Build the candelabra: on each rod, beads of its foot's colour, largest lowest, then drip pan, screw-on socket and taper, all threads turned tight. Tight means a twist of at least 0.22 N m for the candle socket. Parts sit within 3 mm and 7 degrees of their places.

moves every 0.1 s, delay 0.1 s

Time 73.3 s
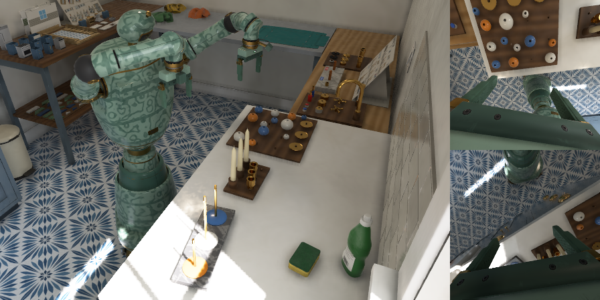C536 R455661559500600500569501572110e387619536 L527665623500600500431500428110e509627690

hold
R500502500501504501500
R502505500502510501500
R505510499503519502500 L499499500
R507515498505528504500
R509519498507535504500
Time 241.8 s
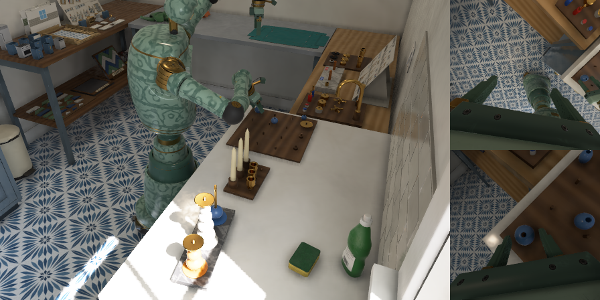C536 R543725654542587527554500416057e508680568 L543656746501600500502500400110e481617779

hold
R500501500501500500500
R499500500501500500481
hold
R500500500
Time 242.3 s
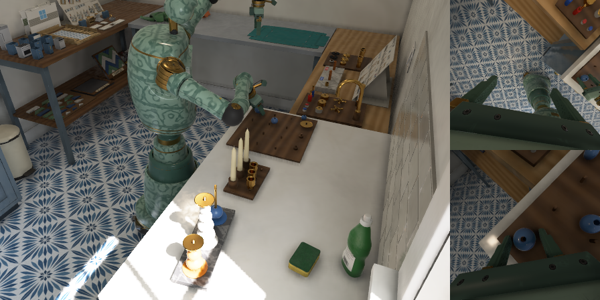C536 R544727655542587527554500416040e507681568 L543656746501600500502500400110e481617779

R500500500
hold
hold
R500490500
R500477500
R500464498
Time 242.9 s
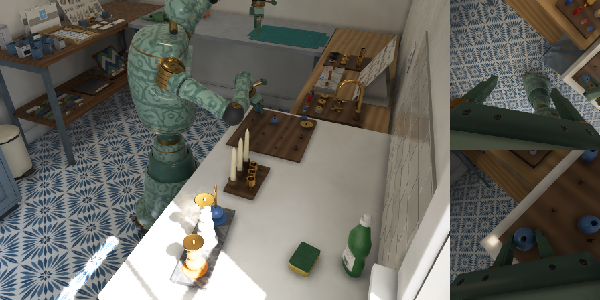C536 R544722655542587527554500416040e508679568 L543656746501600500502500400110e481617779

R500456495
R501452490500502500500
R503451485500504500500
R504452479500506500500
R504454474499507500500
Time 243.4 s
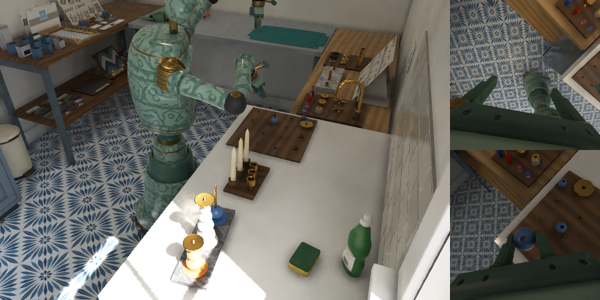C536 R545697648544586525550500413040e509664564 L543656746501600500502500400110e481617779

R502458470499507500500
R500461466500507500500
R497466460500506500500
R494473456500506500500 L499499499
R491480453500508500500
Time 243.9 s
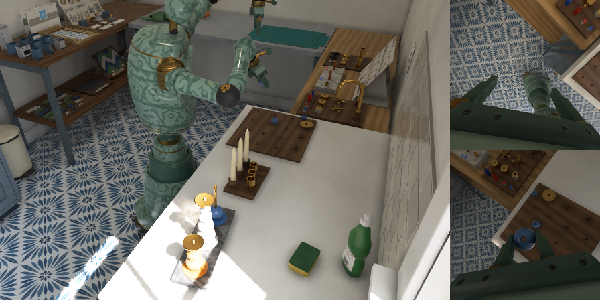C536 R545677628546586520539500408040e499653551 L543656746501600500502500400110e481617779

R488486450499510500500
R485493449499510500500
R483498450500508500500
R482500450500508501500
R482500449499508501500
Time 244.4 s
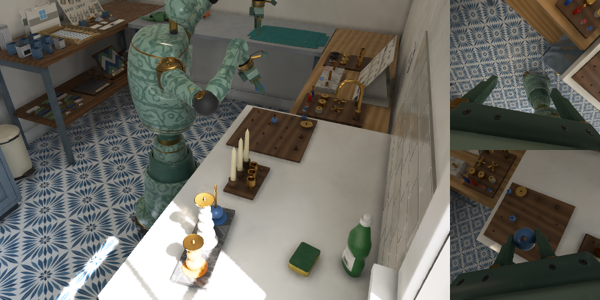C536 R537673601549586512523501403040e477652535 L543656746501600500502500400110e481617779

R483501450499507500500
R483501450499507500500
R482500449499507500500
R482500449500507500500
R482500450500507501500
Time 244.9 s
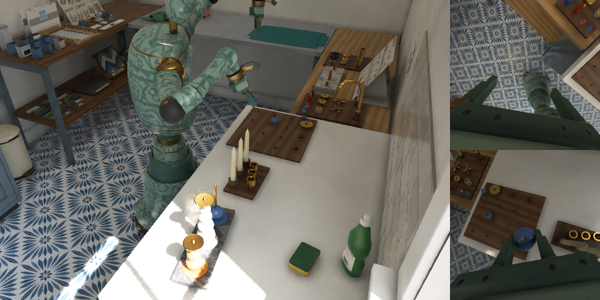C536 R527673573550586505510500401040e448653527 L543656746501600500502500400110e481617779

R482499450499508501500
R483499451499508500500e459503502
R483499451500507500500e463505504
R482500450500507500500e467503506
R482500450499507500500e470500507
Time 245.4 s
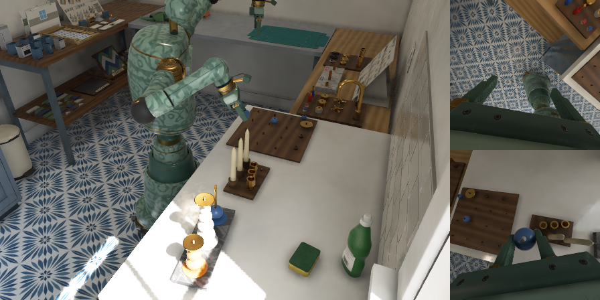C536 R518673546550587499496501400040e426655529 L543656746501600500502500400110e481617779

R482499451499507500500e475499507
R482499451499507500500e480500506
R483499450500507500500e484500505
R482499449500508500500e486498505
R482500450499509500500e490499504
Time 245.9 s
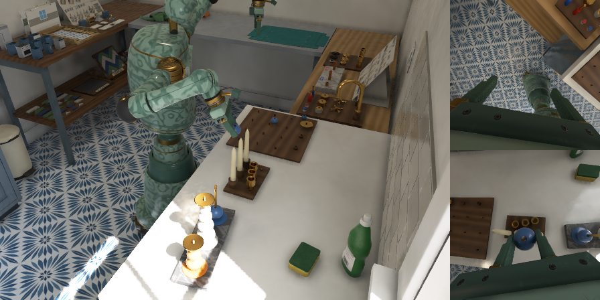C536 R508673518550586492483501401040e415654532 L543656746501600500502500400110e481617779

R482501451499509500500e493499503
R479503452499509501500e493499503
R476506453499509501500e493499503
R475509456500508500500e493501503
R473512458500506500500e493503503
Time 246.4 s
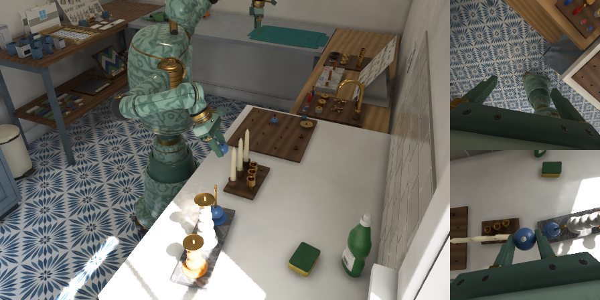C536 R496676492547587484468500405040e411654533 L543656746501600500502500400110e481617779

R472515462499505500500
R472516467499506500500
R477514476499505500500
R484511484500503500500
R491506492500502500500
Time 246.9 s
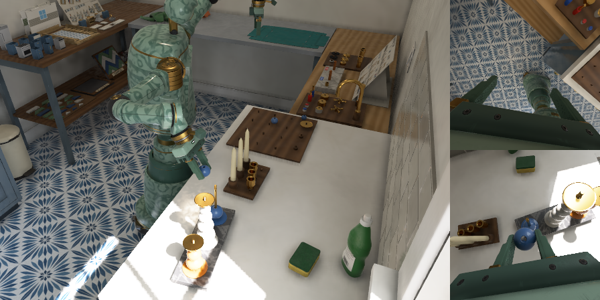C536 R484684476546586480460500408040e407656535 L543656746501600500502500400110e481617779

R497501498
hold
hold
R508500497
R517501493
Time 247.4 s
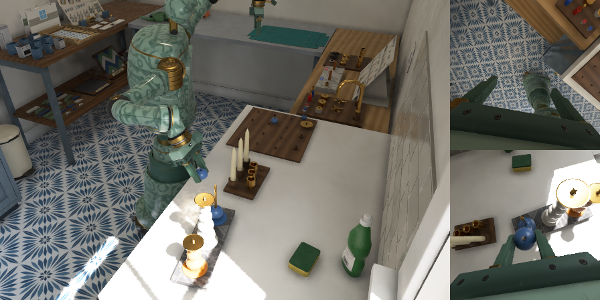C536 R484685475546586480459500409040e408656535 L543656746501600500502500400110e481617779

R522502491
R523502490
R517502493
R509503496e509504497
R503504498
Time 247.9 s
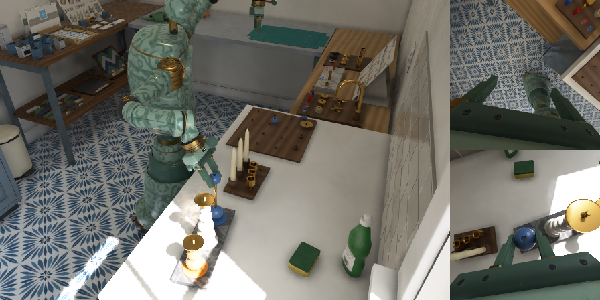C536 R494686471546587480459500409040e418656531 L543656746501600500502500400110e481617779

R501505500
R500505500
R500505500
hold
hold
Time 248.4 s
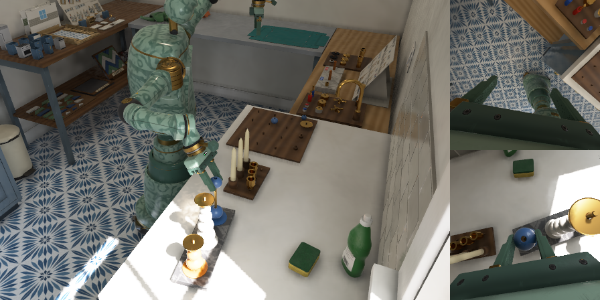C536 R494689470546587480459500409040e418657531 L543656746501600500502500400110e481617779

hold
R499508501
R499519501
R499530500
R499538500
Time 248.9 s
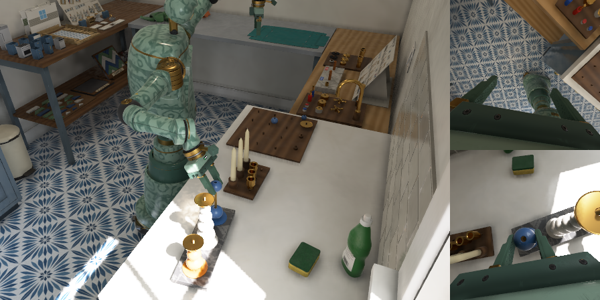C536 R494697471546587480459500409040e416659531 L543656746501600500502500400110e481617779

R499537500e498514501
R499532501
R500521501
R500512500500500500515
R499505500
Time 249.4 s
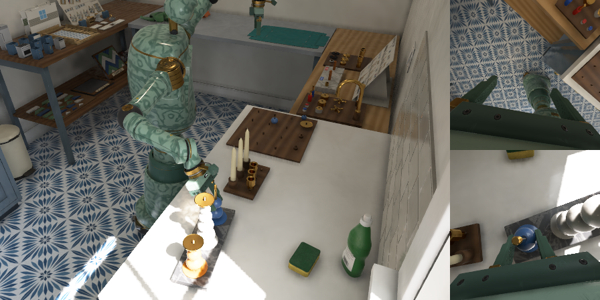C536 R494712470546586479459500409052e416664532 L543656746501600500502500400110e481617779

R499501501
hold
hold
hold
R495490502
R490479505
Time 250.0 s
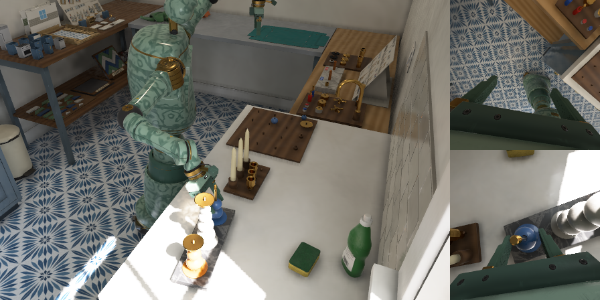C536 R494712471546587479459500409055e415663532 L543656746501600500502500400110e481617779

R486468512
R487462519500499500493e481491508
R497465530500498500500e483494508
R510472541500497500500e488494506
R517478546500496500500e494494503
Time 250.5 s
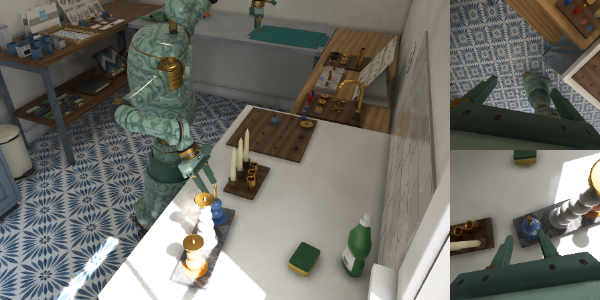C536 R490695482546586480461500408048e406659536 L543656746501600500502500400110e481617779

R520481547501496500500e500495500
R521482548501496500500e504495498
R522482548501495500500e505497497
R522482548501495500500e510496495
R522482548501496500500e515495493
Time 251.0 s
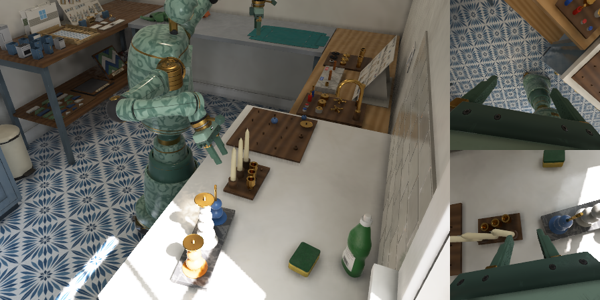C536 R501684507547586483468499405048e408656535 L543656746501600500502500400110e481617779

R521482548501496500500e518495492
R521482547500496500500e521495491
R521483547500496500500e526495490
R521484548501496500500e531495490
R522488549501496500500e536496490
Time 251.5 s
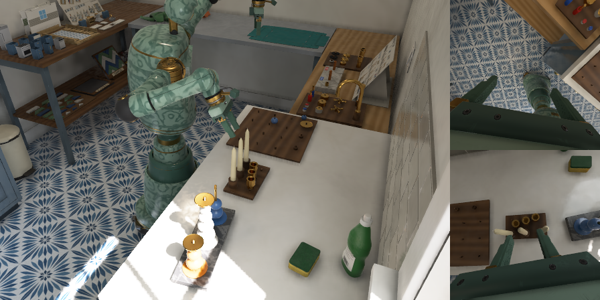C536 R512674533548587486474499403048e421653530 L543656746501600500502500400110e481617779

R522493549501495500500e539499491
R522500549501495499500e541499494
R521507549500495500500e543501495
R520513548500496500500e544502498
R520518546501496500500
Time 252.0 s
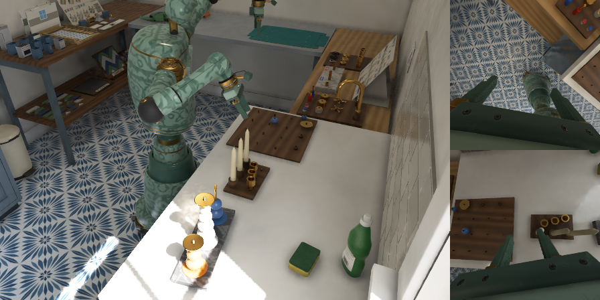C536 R524674560549587491482499402048e444653527 L543656746501600500502500400110e481617779

R519523545501495500500
R519524544500495499500
R518525544500496499500
R518526544501496500500
R518526543501496500500
